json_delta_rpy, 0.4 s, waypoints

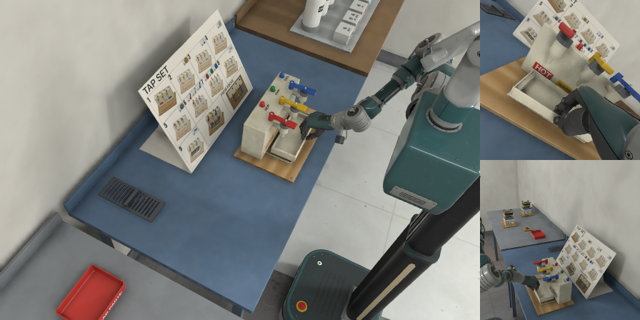R 373 -251 852, 22 0 -98, 98 -1 22, 0, tips 15 42 124, 24 52 126, 6 53 125, -10 43 56, -22 42 51. Base. Camera 215 793 2042, 22 -56 -80, -89 -45 7

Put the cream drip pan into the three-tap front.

{"arm": {"position": {"x": 5.3, "y": 0.0, "z": -0.4}, "rotation": {"roll": 0.0, "pitch": -0.1, "yaw": 0.0}, "grip": 0.01, "thumb": {"thumb_x": 8.1, "thumb_y": 46.3, "thumb_z": -33.1}, "index": {"index_x": -7.4, "index_y": -29.1, "index_z": -17.0}, "middle": {"middle_x": -1.8, "middle_y": -24.8, "middle_z": -16.9}, "ring": {"ring_x": -0.1, "ring_y": 0.4, "ring_z": -0.1}, "little": {"little_x": 0.4, "little_y": 0.0, "little_z": 0.0}}, "base": {"forward": 0.1, "left": 0.1, "turn_left": 0.0}}
